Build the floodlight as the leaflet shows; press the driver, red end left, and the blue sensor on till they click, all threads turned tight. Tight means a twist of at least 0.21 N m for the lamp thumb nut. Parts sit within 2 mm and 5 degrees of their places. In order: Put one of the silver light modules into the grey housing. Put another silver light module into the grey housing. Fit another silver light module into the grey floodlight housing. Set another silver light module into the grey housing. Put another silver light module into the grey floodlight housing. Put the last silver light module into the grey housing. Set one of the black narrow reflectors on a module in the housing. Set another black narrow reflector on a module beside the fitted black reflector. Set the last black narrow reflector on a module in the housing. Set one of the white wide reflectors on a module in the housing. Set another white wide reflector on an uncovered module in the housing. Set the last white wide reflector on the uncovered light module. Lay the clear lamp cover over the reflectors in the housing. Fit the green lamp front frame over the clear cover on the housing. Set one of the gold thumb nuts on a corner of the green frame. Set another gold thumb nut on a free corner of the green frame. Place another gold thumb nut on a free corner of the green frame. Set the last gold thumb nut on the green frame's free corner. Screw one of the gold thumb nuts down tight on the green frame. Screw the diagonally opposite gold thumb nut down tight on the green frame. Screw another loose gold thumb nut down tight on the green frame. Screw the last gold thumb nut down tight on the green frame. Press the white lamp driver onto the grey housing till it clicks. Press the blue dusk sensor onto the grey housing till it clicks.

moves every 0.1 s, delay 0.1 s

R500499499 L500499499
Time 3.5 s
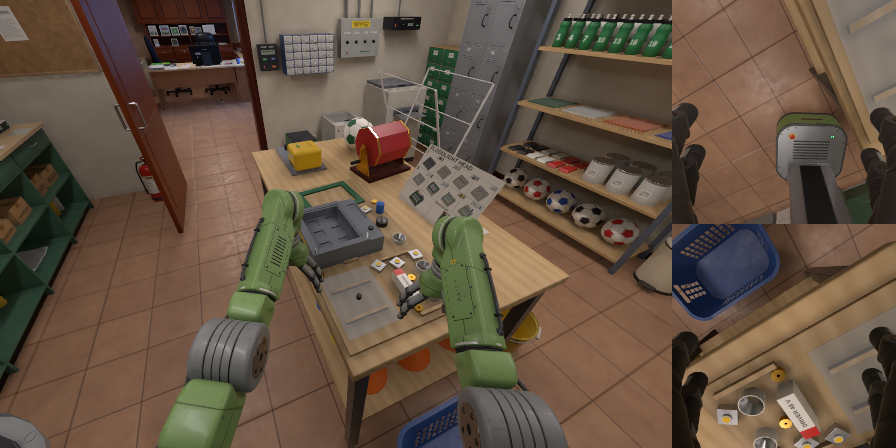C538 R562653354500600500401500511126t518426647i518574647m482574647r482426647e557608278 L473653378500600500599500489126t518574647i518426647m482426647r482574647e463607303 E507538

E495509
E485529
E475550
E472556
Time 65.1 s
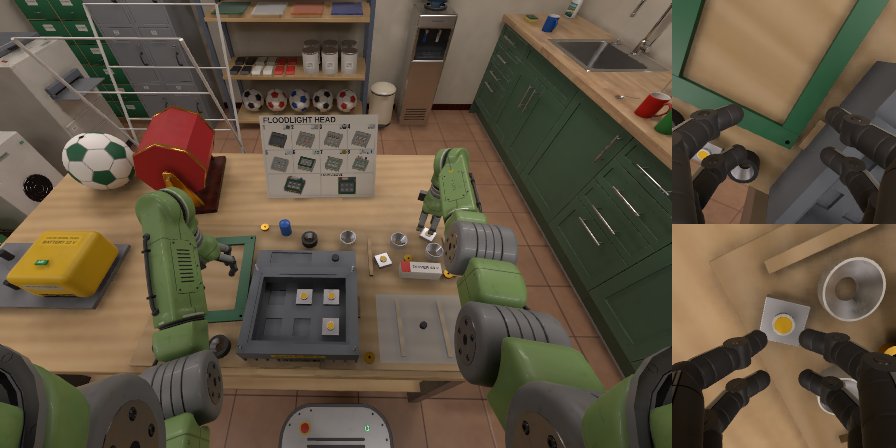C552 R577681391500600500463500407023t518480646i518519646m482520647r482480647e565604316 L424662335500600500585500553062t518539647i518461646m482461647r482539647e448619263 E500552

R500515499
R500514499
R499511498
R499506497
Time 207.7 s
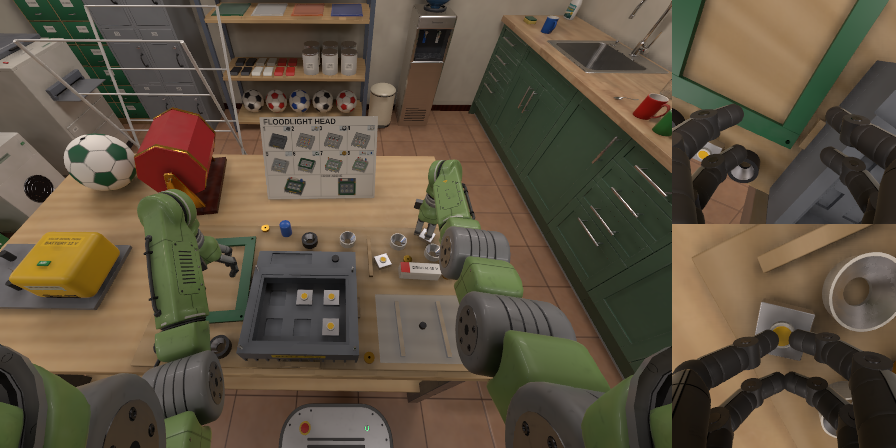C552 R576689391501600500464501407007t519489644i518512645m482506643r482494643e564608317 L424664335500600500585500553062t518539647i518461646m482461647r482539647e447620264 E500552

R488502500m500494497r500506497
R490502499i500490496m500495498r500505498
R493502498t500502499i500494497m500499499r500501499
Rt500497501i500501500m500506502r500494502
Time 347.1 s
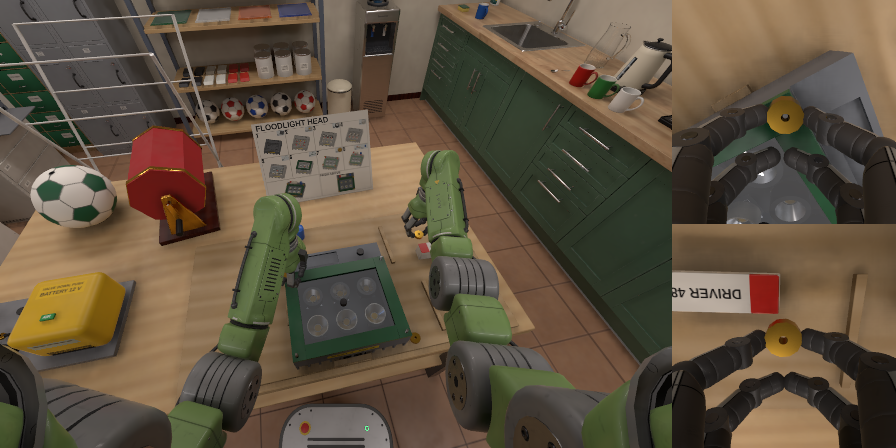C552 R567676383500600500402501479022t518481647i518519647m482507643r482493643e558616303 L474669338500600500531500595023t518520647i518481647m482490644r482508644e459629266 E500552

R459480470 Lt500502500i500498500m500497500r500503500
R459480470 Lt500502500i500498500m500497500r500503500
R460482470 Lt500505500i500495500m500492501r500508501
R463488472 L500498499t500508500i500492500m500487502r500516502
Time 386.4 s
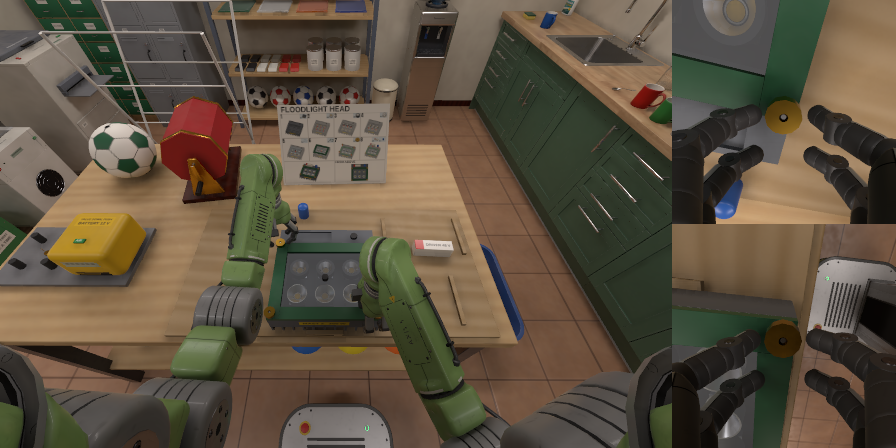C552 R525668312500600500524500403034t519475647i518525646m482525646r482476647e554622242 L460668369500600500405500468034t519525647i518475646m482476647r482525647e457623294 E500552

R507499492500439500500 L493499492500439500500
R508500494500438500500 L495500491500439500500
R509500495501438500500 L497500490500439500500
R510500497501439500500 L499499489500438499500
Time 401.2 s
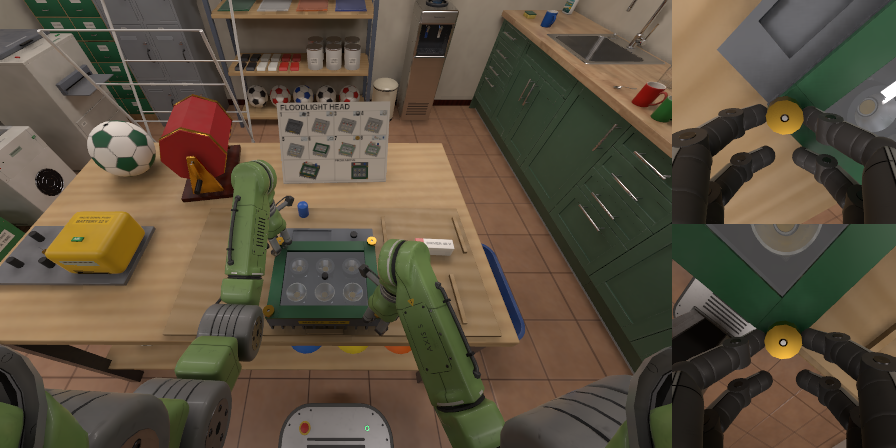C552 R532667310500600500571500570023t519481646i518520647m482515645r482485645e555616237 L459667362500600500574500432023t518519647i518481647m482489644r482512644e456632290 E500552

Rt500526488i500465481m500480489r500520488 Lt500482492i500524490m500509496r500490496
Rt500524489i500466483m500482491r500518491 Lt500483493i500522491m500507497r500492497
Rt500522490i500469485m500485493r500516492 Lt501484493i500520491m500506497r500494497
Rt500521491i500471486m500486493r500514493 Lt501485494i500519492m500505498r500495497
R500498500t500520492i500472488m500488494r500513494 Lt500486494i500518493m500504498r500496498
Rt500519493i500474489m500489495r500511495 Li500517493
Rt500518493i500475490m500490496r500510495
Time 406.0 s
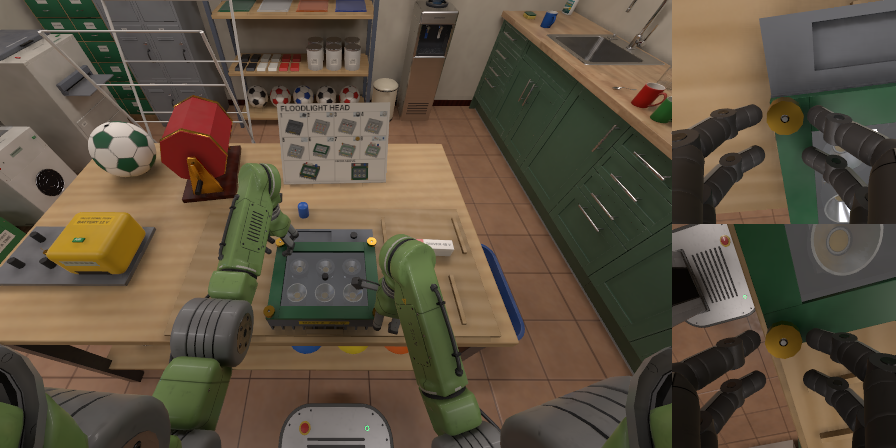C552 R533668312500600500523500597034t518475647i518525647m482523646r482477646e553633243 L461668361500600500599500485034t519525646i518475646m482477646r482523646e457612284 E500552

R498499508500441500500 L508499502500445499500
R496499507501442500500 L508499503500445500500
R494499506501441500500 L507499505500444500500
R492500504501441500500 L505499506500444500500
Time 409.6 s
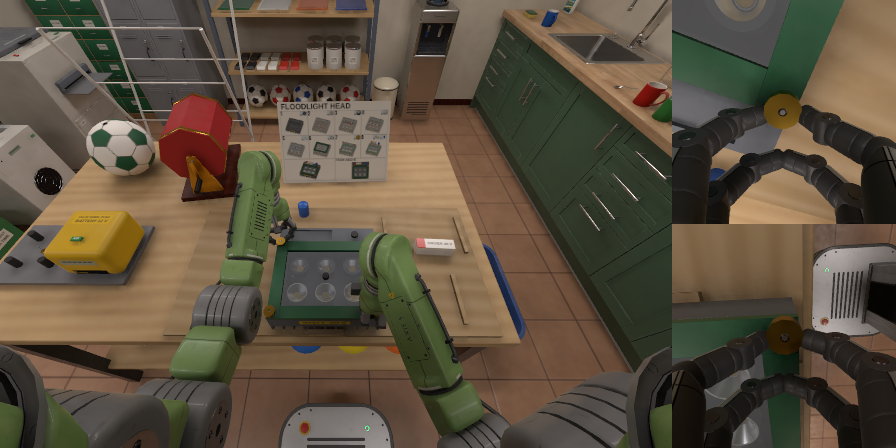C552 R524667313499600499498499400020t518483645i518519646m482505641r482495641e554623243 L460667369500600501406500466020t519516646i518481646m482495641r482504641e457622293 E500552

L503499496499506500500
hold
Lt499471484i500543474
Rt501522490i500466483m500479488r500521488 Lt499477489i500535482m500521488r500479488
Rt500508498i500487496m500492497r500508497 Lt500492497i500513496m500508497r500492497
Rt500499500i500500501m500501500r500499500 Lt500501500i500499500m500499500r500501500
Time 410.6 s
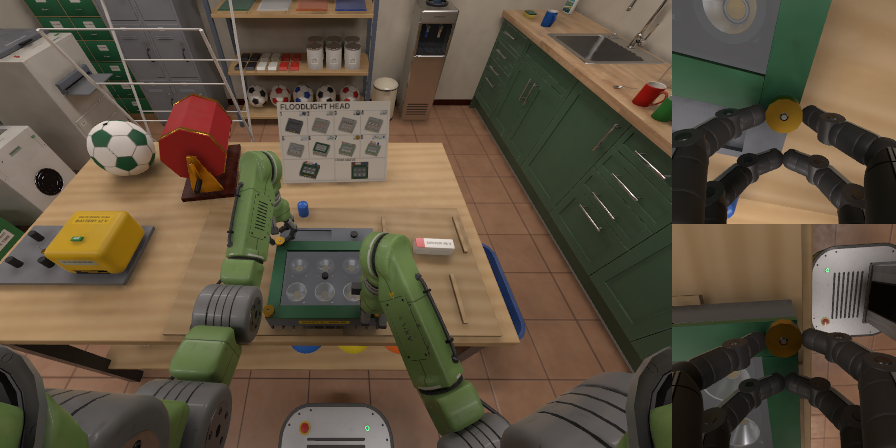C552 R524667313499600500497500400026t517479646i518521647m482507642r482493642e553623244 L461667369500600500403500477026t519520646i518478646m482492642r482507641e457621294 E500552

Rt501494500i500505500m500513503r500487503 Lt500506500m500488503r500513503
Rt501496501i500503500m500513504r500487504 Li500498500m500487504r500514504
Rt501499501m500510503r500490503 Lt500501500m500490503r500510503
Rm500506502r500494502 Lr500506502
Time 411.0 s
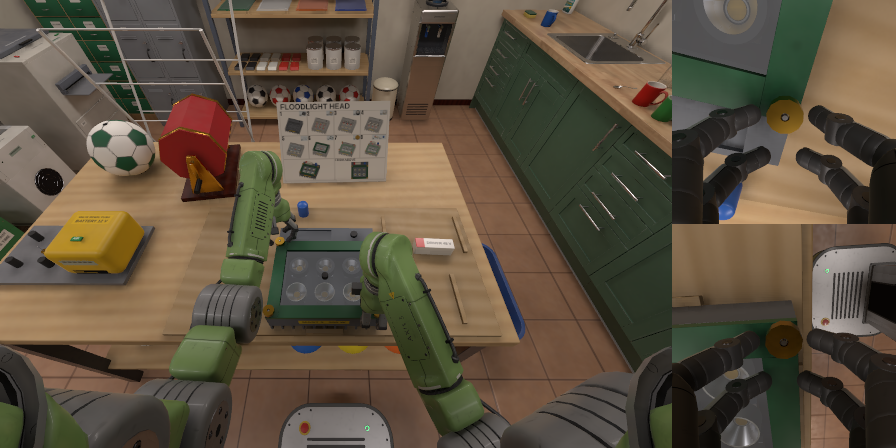C552 R524667313500600500497500400036t518474646i518526646m482520645r482480645e553623244 L461667369500600500403500477036t519526646i518474647m482480645r482520645e457621294 E500552

Ri500499500m500504501 Lm500497501
Lr500502501
Rr500499500 Lm500499500
Lm500499500
Rr500499500 Lr500501500
R500499499501498500500 L500499499500497500500
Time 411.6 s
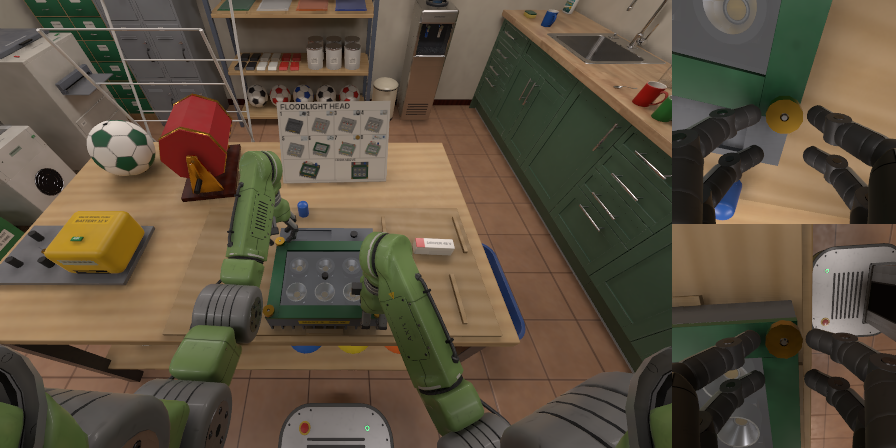C552 R524667313500600500497500400034t518475646i518525646m482524646r482476646e553623244 L461667369500600500403500477034t519525646i518474646m482476646r482524647e457621294 E500552

R500499497501485500500 L498499498500485500500
R500499494500471500500 L495498497500471500500
R501499493500464500500e501502497 L494499496501464500500e498502500
R502500493500465500500t500502500i500498500m500498500r500502500 L495499496501465500500t500498500i500503500m500502500r500497500
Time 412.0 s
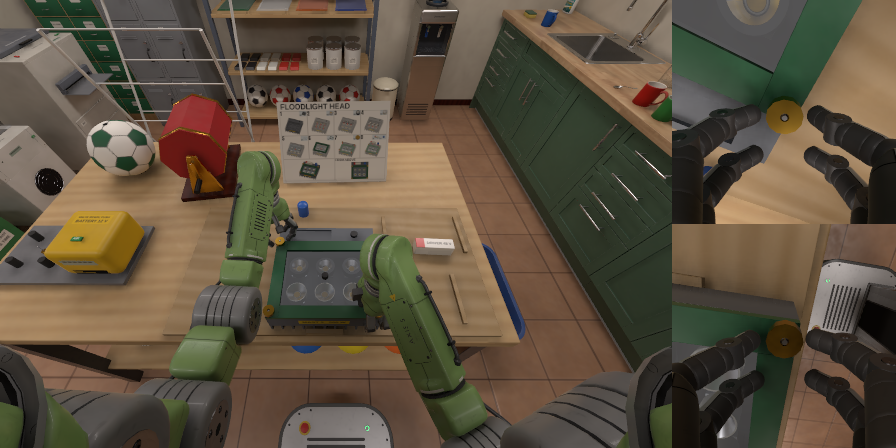C552 R524666312500600500524500403034t518475646i518525646m482525646r482475646e554622243 L460666369500600500413500451034t519525646i518474646m482475646r482525647e456622294 E500552

R502500495500477500500t500508500i500493500m500492500r500508500 L497500496500477500500t500492500i500508500m500508500r500491500
Rt500512500i500489500m500489500r500511500 Lt500489500i500512500m500512500r500488500
Rt500511500i500489500m500489500r500511500 Lt500489500i500512500m500511500r500489500
Rt500505497i500492497m500494497r500506497 Lt500494497i500512496m500509496r500490496
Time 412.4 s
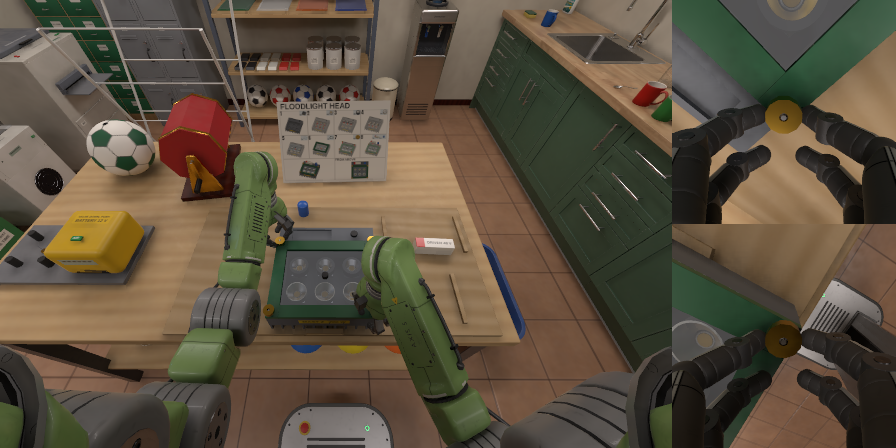C552 R525666311500600500550500413024t518480647i518520647m482518647r482482646e554622242 L459666368500600500429500429024t519519647i518479647m482482647r482518647e456622293 E500552

Rt500516491i500475487m500481489r500519489 Lt500482490i500528485m500522487r500478487
R500501499t500527485i500462477m500469480r500530480 Lt499472483i500540474m500531478r500468477
Rt500529484i500460476m500472482r500528482 Li500540475m500526483r500474482
Rt500531484i500459475m500474483r500526484 Lt500469483i500542474m500527483r500473482
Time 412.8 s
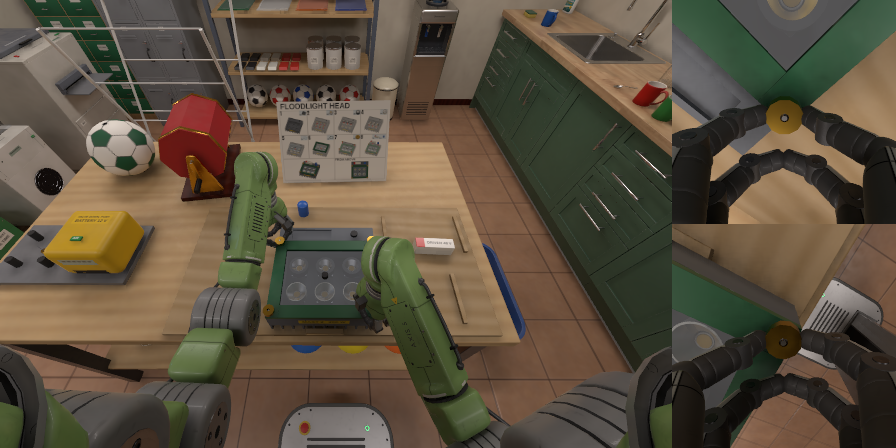C552 R525666311500600500549500413021t519482646i518518646m482505640r482495640e554622242 L459666368500600500429500430020t518518646i518482646m482495640r482505641e456622293 E500552

Lt500469484r500473483
Rr500526484
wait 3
L500499500500501500500
R499499500500507500500 L501499500500507500500
R499499501500514500500 L502498501500514500500
R499499502500517500500 L502499501500518500500
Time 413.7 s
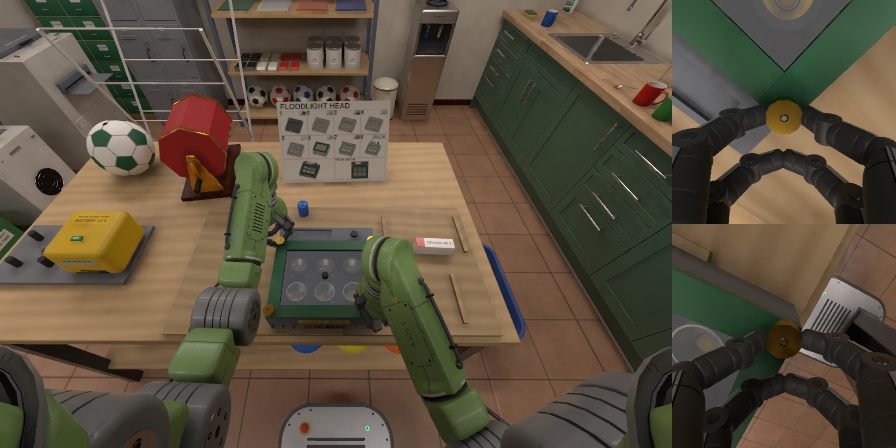C552 R525666311500600500546500411020t519482646i518519646m482505641r482495641e554622242 L459666368500600500426500432020t519518646i518482646m482495641r482505641e456622293 E500552

R499499502500518499500 L502499501500518500500
R499499502501518499500 L503499501500518500500
R499499502501518500500 L503498500500519500500
R499499502500519500500 L503498500500519499500
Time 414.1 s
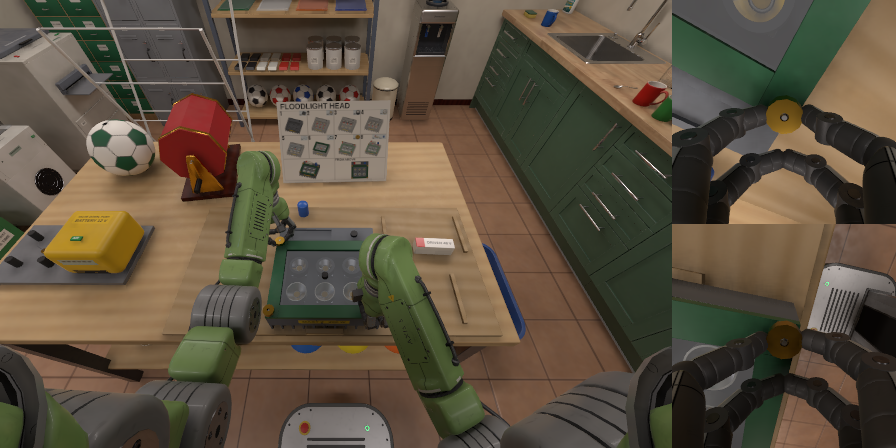C552 R525666312500600500520500402020t517483646i518519646m482505641r482495641e553623243 L460666369500600500410499455020t520518646i518482646m482495641r482505641e456621294 E500552

R500499502500518500500 L503499500500518499500
R500499501500511500500 L502499499500512500500
hold
hold
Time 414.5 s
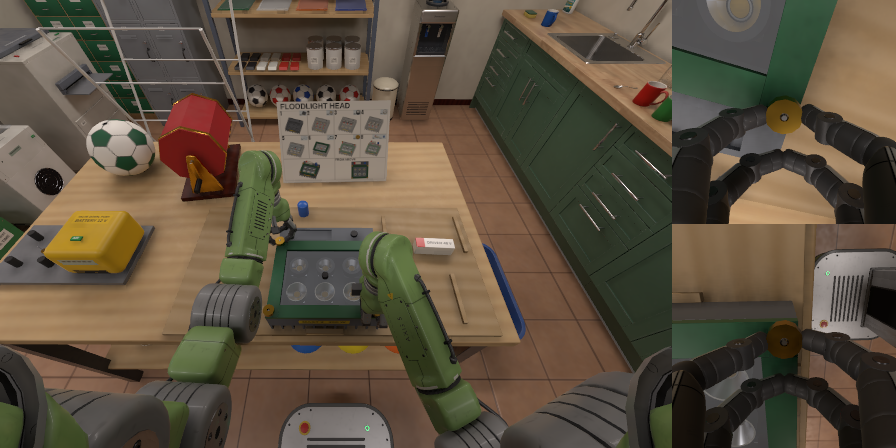C552 R524666313500600500501500400020t517483646i518519646m482505641r482495641e553625244 L461666369500600500403500474020t520518646i518482646m482495641r482505641e457620294 E500552

R500499501500513500500 L502499499500512500500
R500499502500523500500 L503499500500522500500
R500499502500518500500 L503499499500518500500
hold
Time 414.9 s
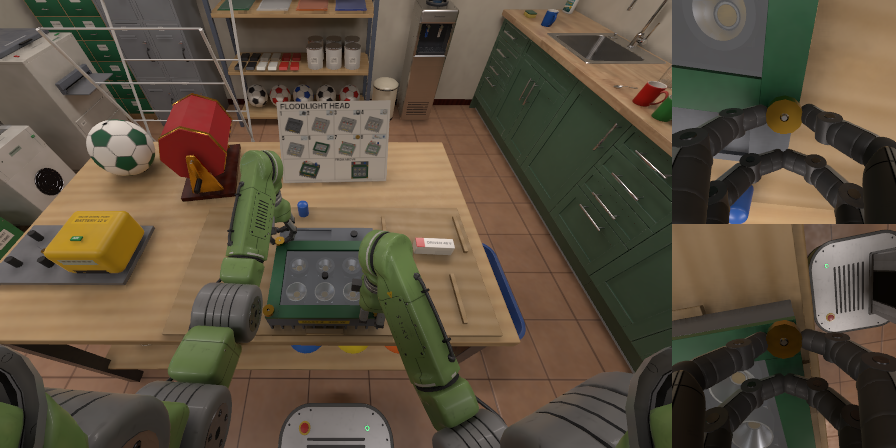C552 R524666314500600500485500401020t517482646i518519646m482505641r482495641e553626245 L461666369500600500401500488020t520518646i518481646m482495641r482505641e457620294 E500552

L500498500501503500500
hold
Rt501523489i499467483m500479488r500520488 Lt499477489i501534483m500521488r500479487
Rt500508497i500488496m500493497r500507497 L500498502500500500500t500492497i500513496m500508497r500492497
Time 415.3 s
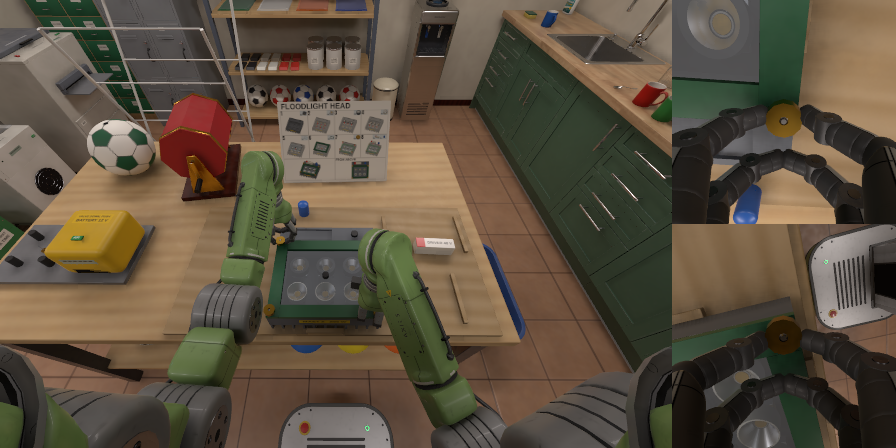C552 R524666314500600500479500402020t518483646i518518646m482505641r482495641e553626247 L462666369500600500400500495020t519517646i518482646m482495641r482505641e458620294 E500552

Rt500499500i500501500m500501500r500499500 Lt500501500i500500501m500499500r500501500
Rt500499500 L500499501i500499500
Rt500499500i500501500m500501500r500499500 Lt499501499i500499499m500499499r500501499
Rt500498500i500501500m500501500r500499500 Lt500501500i500499499m500499500r500501500
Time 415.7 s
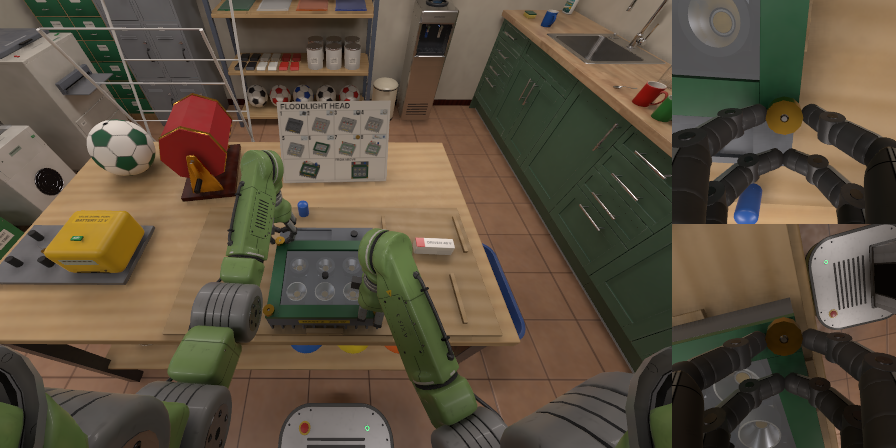C552 R524666314500600500479500402025t517480646i518521646m482507642r482493641e552626246 L462666370500600500400500495025t520520646i518479647m482493642r482507642e457619294 E500552

Rt500494500i500504500m500508501r500492501 Lt500505500i500495499m500492501r500508501
Rt501491500i500508500m500515503r500485503 L500499499t499509500i500491500m500485503r500516503
Rt501495500i500508500m500516504r500484504 Lt499508500i500494500m500484504r500517504
Ri500503500m500512503r500488503 Lt499502500m500488503r500513503
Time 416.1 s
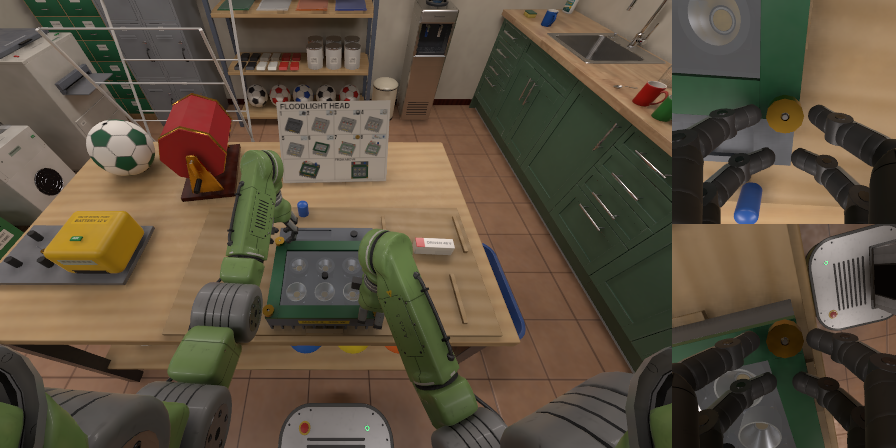C552 R524666314500600500479500402038t518473646i518527646m482517644r482483644e552626246 L462666370500600500400500495039t519528646i518473646m482483644r482517644e457619294 E500552

Rm500507502r500493502 Lm500493502
Rm500504501r500496501 Lm500496501
Rr500497501 Lr500502500
hold
Rm500501500
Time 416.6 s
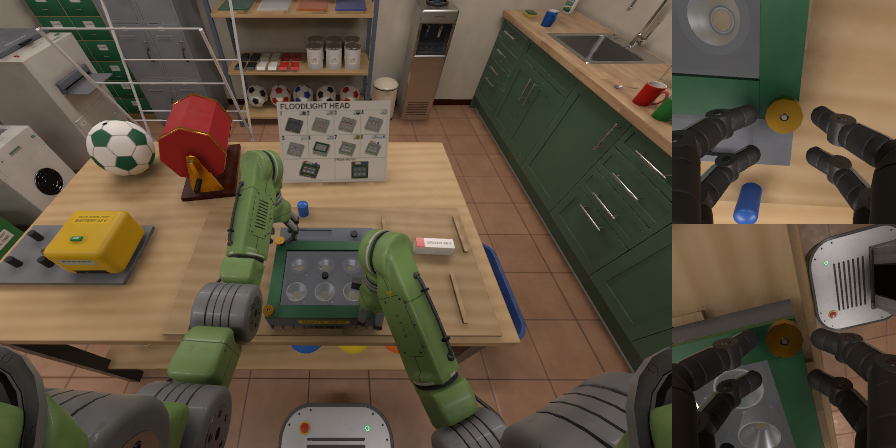C552 R524666314500600500479500402040t518472646i518529646m482527646r482472647e552626246 L462666370500600500400500495040t518528646i518472646m482473646r482527646e457619294 E500552

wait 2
R500498499 L500498499
R500496499 L500495499
R500490499 L500490499
R501485500 L500484497
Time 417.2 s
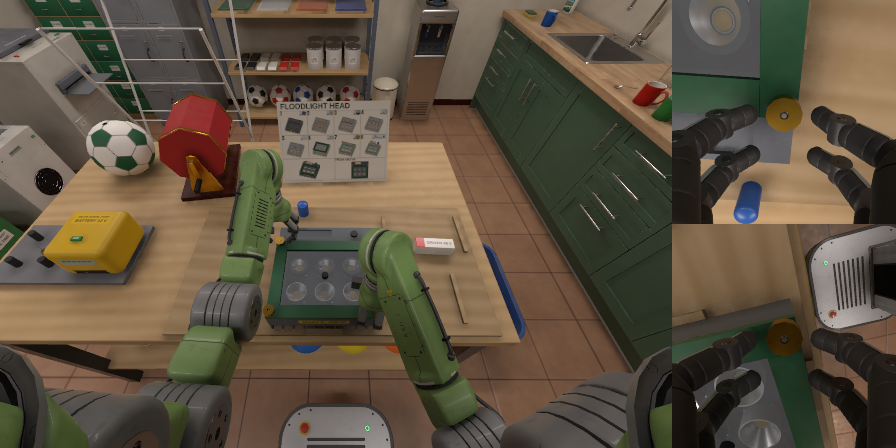C552 R524665314500600500479500402040t518472646i518529646m482528646r482472647e552626246 L462666370500600500400500495040t518528646i518472646m482473646r482528646e457619294 E500552

R501479505500497500500 L499479492500497500500
R501478511500493500500r500501500 L499477485500493500500i500501500m500501500
R500483520500488500500i500499500r500501500 L498484475500488500500t500496499i500506499m500506499r500495499
R500491528501485500500r500501500 L498491467500485500500t500499500i500501500m500499500r500500501e498501473
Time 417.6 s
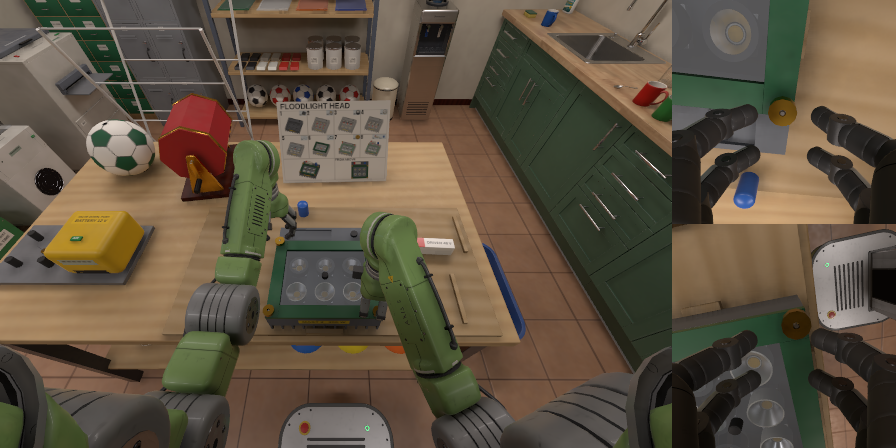C552 R525657318500600499486499401040t518473646i518529646m482528646r482473647e551620249 L461657366500600501401500488039t518528646i518472646m482473646r482528646e457616292 E500552

R501496532501483500500r500499500 L498497462499482500500t500501501m500498501r500501501
R501498534501481500500r500499500 L498499460499481500500t500502501m500497501
R501500534501481500500 L497502460499481500500m500499500
R501499534501481500500 L497500460499481500500
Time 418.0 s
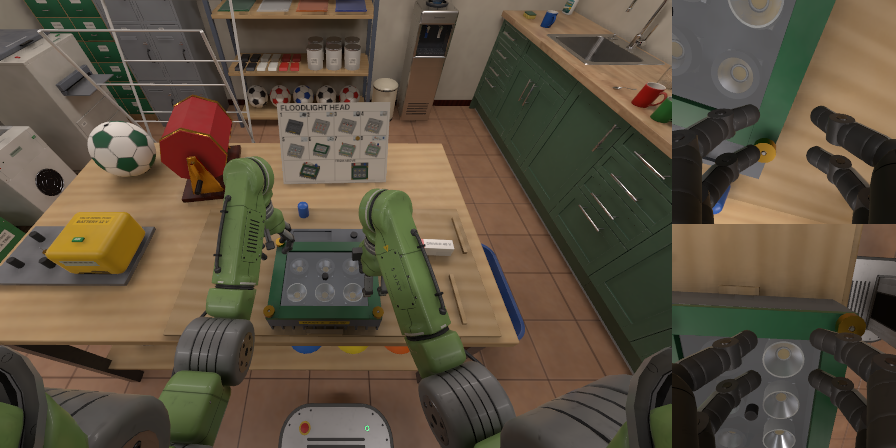C552 R525657332500600499511499401039t518473646i518528646m482528646r482472647e548617260 L461657350500600501407501464038t518528647i518473646m482473647r482527647e456620279 E500552

R501499534501481500500 L497500460498481500500
R501499534501481500500 L498500460498481500500
R501499534502481501500 L498501460499481500500
R501500534502481501500 L498501460499481500500
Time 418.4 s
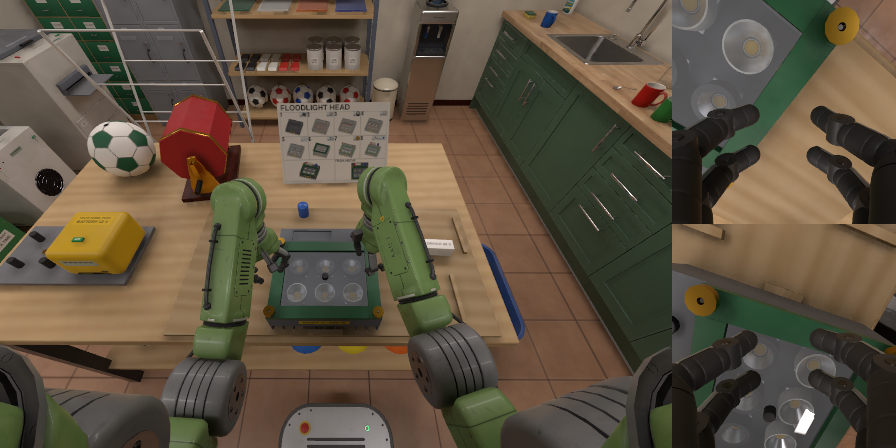C552 R525657344500600498535498406039t518473646i518528646m482528646r482472647e545614273 L459657336500600501418501443038t518528647i518473646m482473647r482527647e455622264 E500552

R501502532502482500500 L497503461499482500500
R501504530501484500500e497499515 L497506464499483500500e498497466
R501512523501488500500 L498514472499487500500e498501471
R501519516501492500500 L499519481499491500500
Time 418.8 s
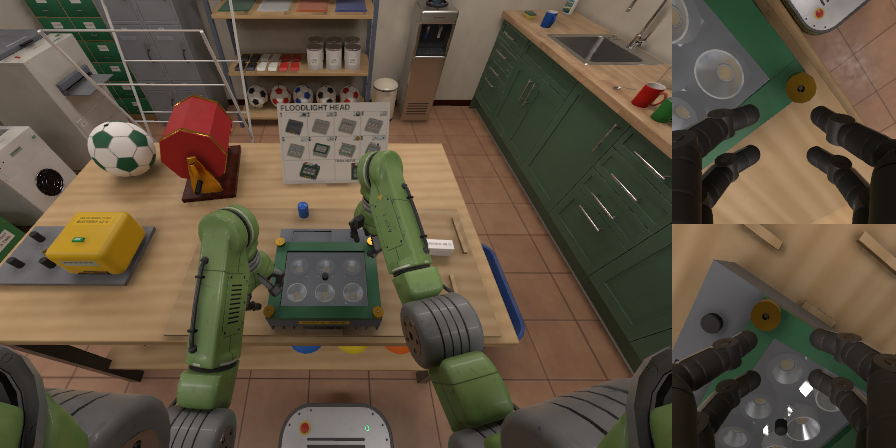C552 R526659359500600499559499419039t518473646i518528646m482528646r482472647e543611285 L458659319500600501437501422038t518528647i518473646m482473647r482527647e454624248 E500552

R501521507501496500500 L500520489
R500515502 L500515496t500499500r500499500
R500509499 L501510499t500496499i500505499m500506499r500494499e500503499
Lt500499500i500501500m500501500r500499500
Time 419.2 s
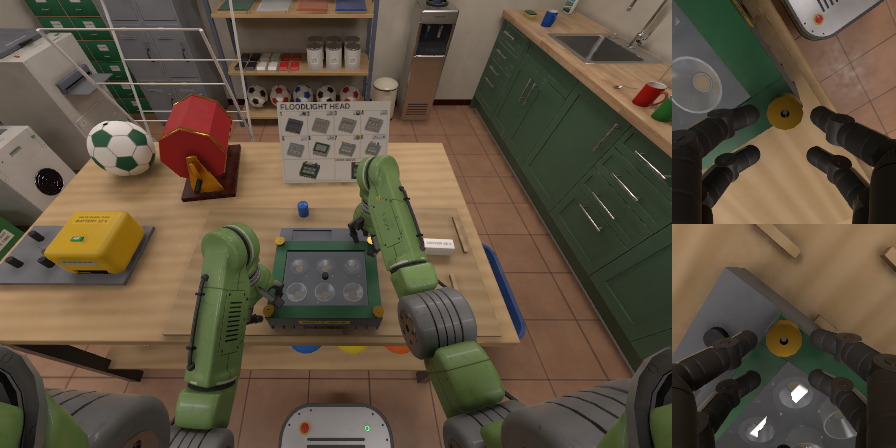C552 R526665362500600499563499423039t518473646i518528646m482528646r482472647e543613288 L458665316500600500442500419038t518527647i518473646m482473647r482527647e454626242 E500552

L501500498
L500500498
hold
hold
hold
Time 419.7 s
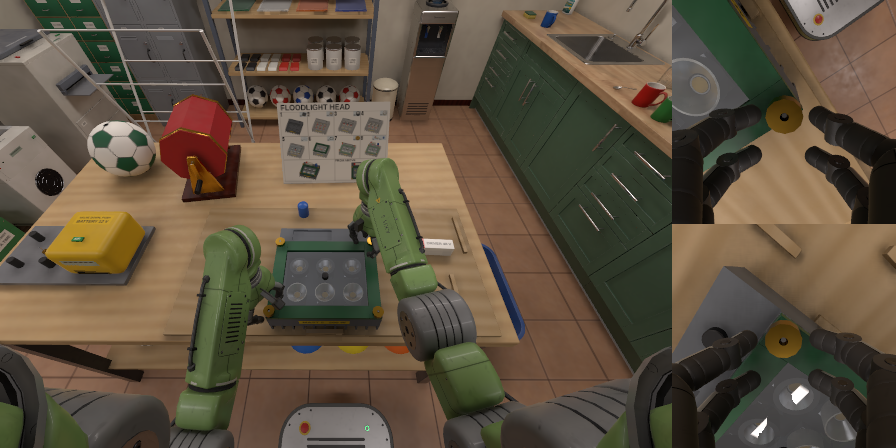C552 R525666362500600500563500423039t518473646i518528646m482528646r482472647e543614288 L458666316500600500442500419036t518526647i518475646m482474646r482526647e454627242 E500552

hold
hold
L500500499
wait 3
Rt500505500i500495500m500495500r500506500 L501499499t500495500i500505500m500505500r500495500
R500500499t500510500i500489500m500489500r500511500 Li500509500m500510500
Rt500503500i500495499m500495499r500505499 L501499499t500495500i500504500m500505500r500495500
R500500499500503500500t500513496i500481493m500481493r500519493 L501499499499503500500t500495500i500504500m500505500r500495500
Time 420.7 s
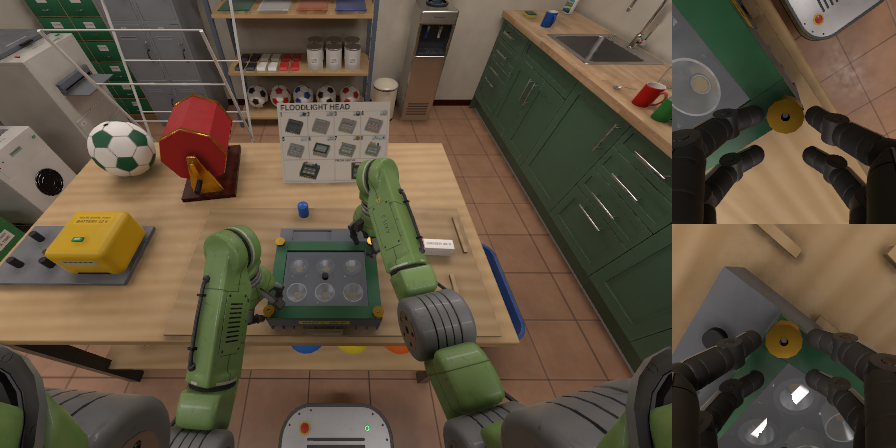C552 R525666362500600500563500423030t518478646i518523647m482523646r482477647e543614288 L458666316500600500442500419028t518522647i518479646m482478647r482523647e454627242 E500552

R498499502500523500500t500499500i500500501m500497500r500504500 L503499502499524500500t500499500i500499500m500503500r500495500
R497499506500545500500i500502501m500500502 L506499504500547500500t500493498i500509497m500509497r500491497
R498499508500556500500t500507498i500490497m500497500r500503499 L508500504501558500500t500483492i500525489m500523489r500477489
R499500508500559500500t500519492i500472487m500478489r500522488 L509500503500560500500t500473487i500536481m500533481r500468481
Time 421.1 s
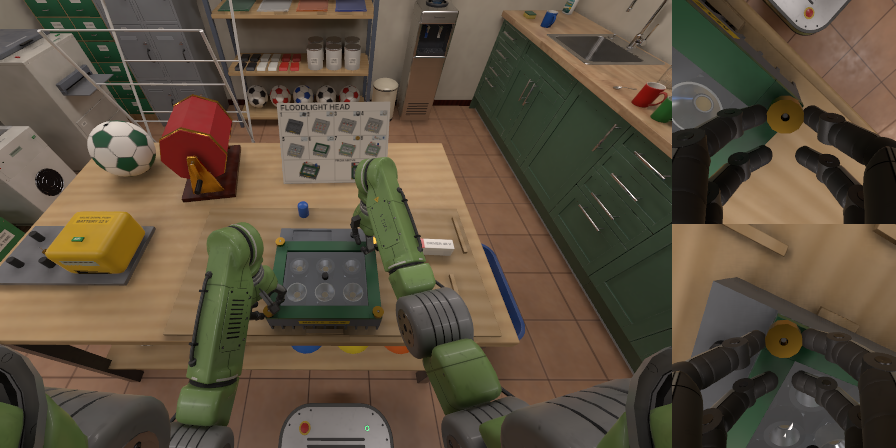C552 R525666363500600500545500411025t518480646i518521647m482514644r482487645e542615290 L459666317500600499425499434025t518521647i518480647m482483646r482518647e454625243 E500552

R501499508501559500500t500528486i500460477m500465478r500535478e499503506 L510499500500560500500t500477489i500533484m500522488r500478488e500497502
R503499508501559500500t500526487i500463479m500475484r500524485e500504508 L510499498500561499500t500479491i500530486m500516492r500485492
R505499507500559500500t500525488i500464481m500478487r500521488 L509499496500561499500t500480491i500528487m500514493r500486493
R506499506500558500500t500524490i500466483m500479489r500520490 L508499494500560500500t500481492i500527488m500513494r500487494
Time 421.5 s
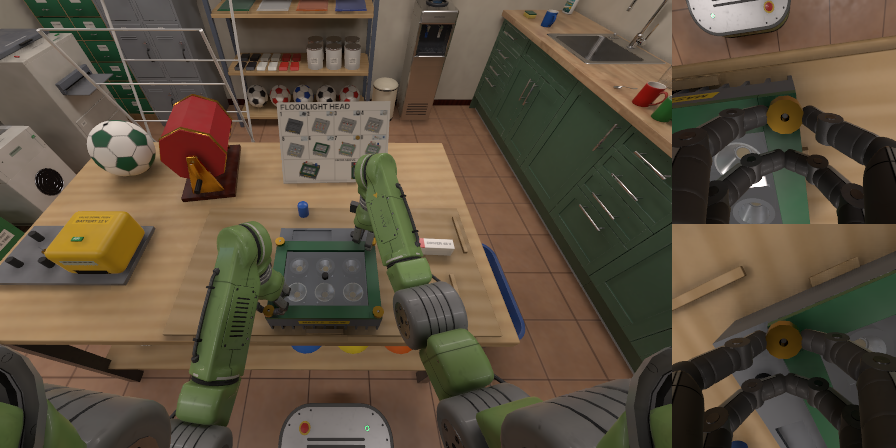C552 R525666367500600500463500407021t518482645i518519645m482506641r482496640e542617293 L463666317500600500401500515021t519519646i518482646m482496641r482506641e454622243 E500552

R508499504500559500500t500523490i500467483m500480489r500519490 L507499493501561500500t500483492i500526488m500511494r500488494
R509499503500559500500t500522490i500468484m500481490r500518490 L506499492501560500500t500483493i500525489m500511495r500489495
R509499501500559500500t500520491i500470486m500483491r500516491 L503499490500561500500t499484493i500524489m500510495r500490495
R509499499500558500500t501519492i500472487m500485492r500514492 L501499490500560500500
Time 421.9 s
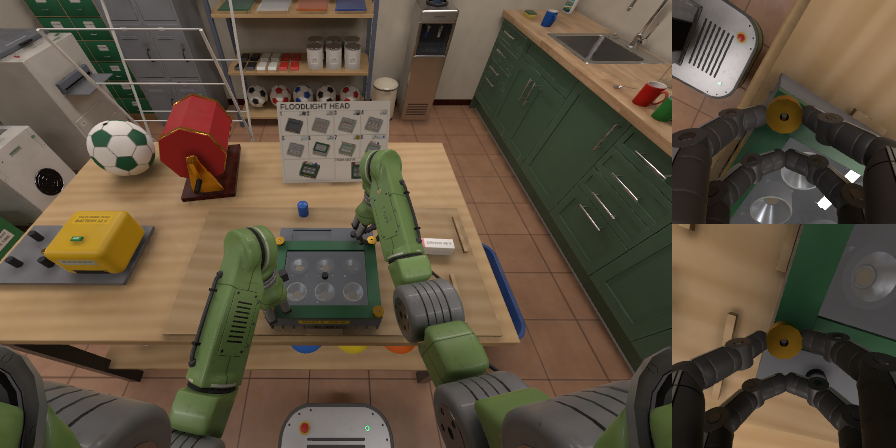C552 R528666369500600500403500477021t518482646i518519646m482506642r482496641e543620296 L466666315500600500458500591021t519519646i518481646m482495642r482506642e453617240 E500552

R509499497500558500500t501518493i500473489m500486493r500512494 L499499490500560499500t500485494i500524490m500509495
R508499495500559500500t500517493i500475489m500487493 L498499491500560500500
R507499493500559500500i500475490m500488494r500511495 L496499491500561500500
R506500492500558500500t500516493i500477490m500489494r500510495 L494499492500561500500
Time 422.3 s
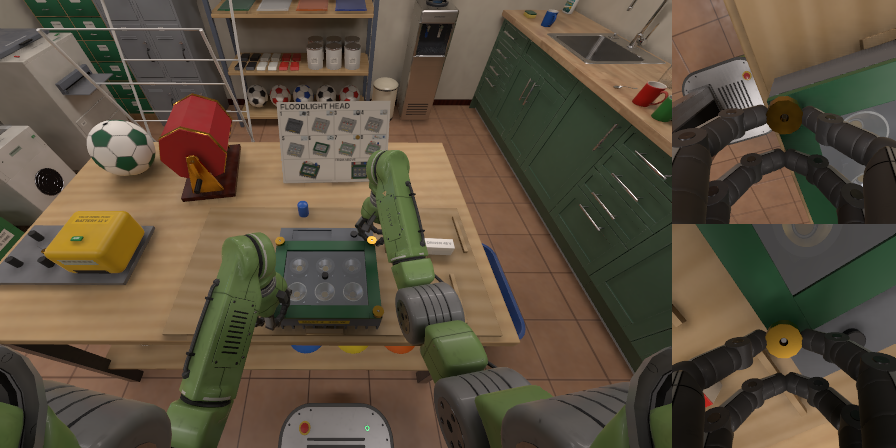C552 R532666369500600500419500558021t519482646i518519646m482506642r482495642e544624295 L466666311500600500543500590021t519518646i518481646m482495642r482506642e453616236 E500552

R504500491500559500500t500516494i500477491m500490495r500509496 L492499494500561500500
R503500491500559500500t500515494i500478491 L491499496501561500500r500491496
R501500490500558500500m500491496 L491500498501561500500
R499500491499555500500t500511496i500484494m500493497r500506497e501501493 L491500500500557500500t500489496i500518493m500507497r500493497e502522504
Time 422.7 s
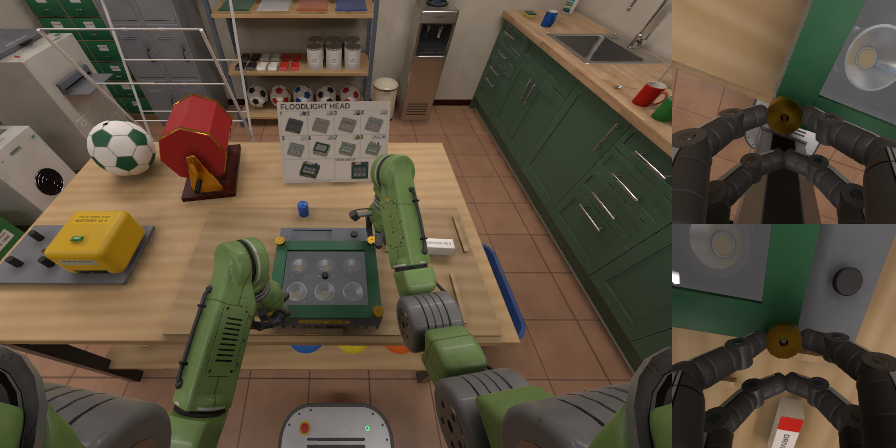C552 R534666366500600500490500599022t518482646i518519646m482506642r482495642e545628293 L463666309500600500597500525021t519519646i518481646m482495642r482506642e453615233 E500552

R499500494499536500500t500504499i500494498m500497499r500502499e500495497 L495499501500536500500t500496499i500506498m500502499r500498499e502524507
Rt500499500i500501500m500500499r500499500e500498499 L499499501500514500500t500500499i500499500m500499500r500501500e501511505
Rt500499500i500501500m500501500r500499500 Lt500501500i500499500m500499500r500501500
Rt500499500i500502500m500502500r500499500 Lt500501500i500498500m500498500r500501500
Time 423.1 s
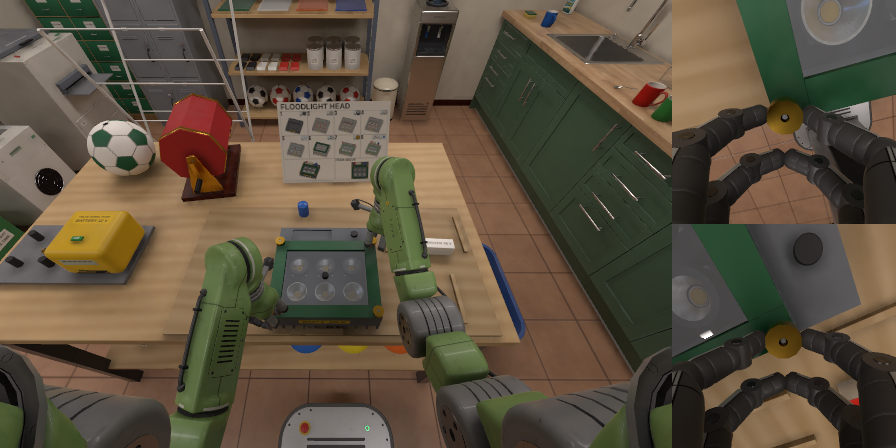C552 R533665363500600500541500591024t518480646i518520646m482507643r482494642e545628292 L461665309500600500596500471024t519520646i518480646m482494642r482508642e453621234 E500552

Rt500498500i500502500m500502500r500498500 Lt500502500i500498500m500498500r500502500
Rt500495500i500505500m500508501r500492501 Lt500505500i500495500m500492501r500508501
Rt500494500i500503500m500512503r500487503 Lt500504500m500487503r500512503
Rt500497500m500512503r500487503 Lt500501500i500498500m500487503r500512503
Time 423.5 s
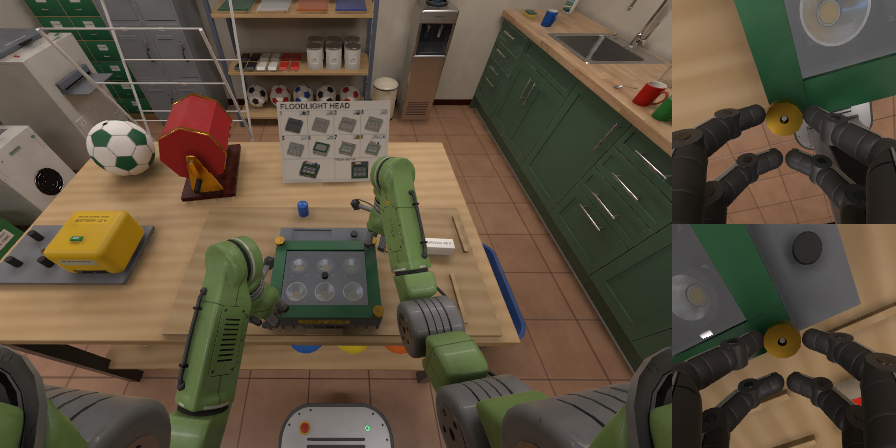C552 R533665363500600500541500591028t518478646i518522646m482509643r482492642e545628291 L461665309500600500596500471028t519522646i518478646m482492642r482509642e453621234 E500552

Rt501500500m500509502r500490502 Lm500490503r500509503
R500499499500496500500r500494501 L500500498500496500500m500494502
R501499503500476500500m500503501r500496501 L504499498500475500500r500503501
R502498507501453500500t500501500m500502501 L508499498500453500500
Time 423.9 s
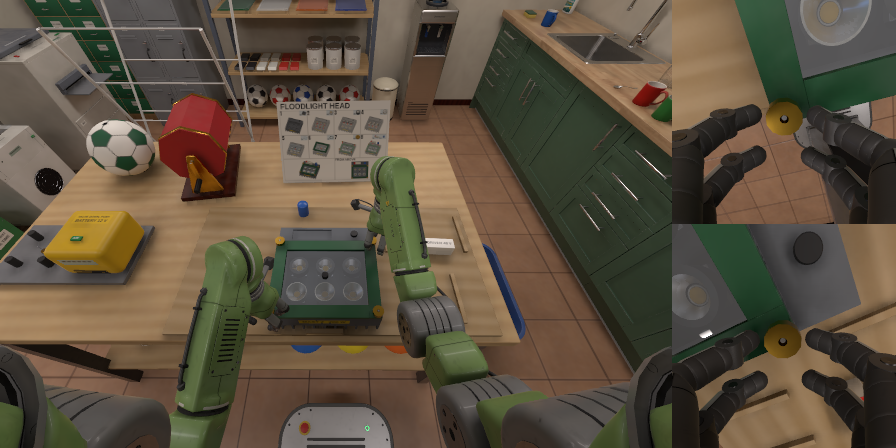C552 R533665363500600500541500591035t518474647i518525646m482522646r482478645e545628292 L461665309500600500596500471034t519525646i518475646m482478646r482522646e453621234 E500552

R501498509501441500500 L509499500500441500500t500501500m500499500
R499499508500439500500 L509499502500439500500m500499500r500501500
R496499507500439500500 L509499504500439500500
R494499507500439500500 L508500506500439500500e502503511
